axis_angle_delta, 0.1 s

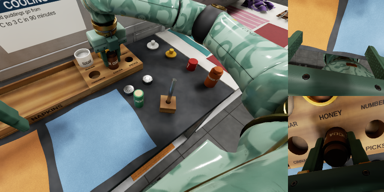R 594 -166 63, 9 1 -100, 1 -100 -1, 39. L 389 138 181, 0 0 -100, 0 -100 0, 110. Base. Head -34 54. Camera 199 -41 385, 48 -33 -81, -57 -82 0

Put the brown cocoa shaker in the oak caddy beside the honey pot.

right position: 0.1 0.0 -0.9; gripper: 3.2
left position: 0.0 0.0 0.0
base: 0.0 0.0 0.0
